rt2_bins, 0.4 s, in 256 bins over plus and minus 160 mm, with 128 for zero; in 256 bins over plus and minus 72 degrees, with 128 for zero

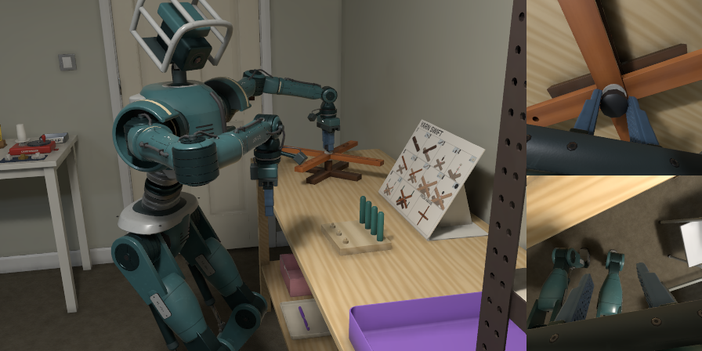R 332 -122 172, 0 1 -100, 33 -95 -1, 58. L 279 695 118, 1 1 -100, -68 73 0, 33. Base. Camera 781 -1297 659, -35 89 -31, 93 36 -3

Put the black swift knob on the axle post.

0 128 128 128 128 128 128 121 128 128 128 128 128 128 144 128 128 128
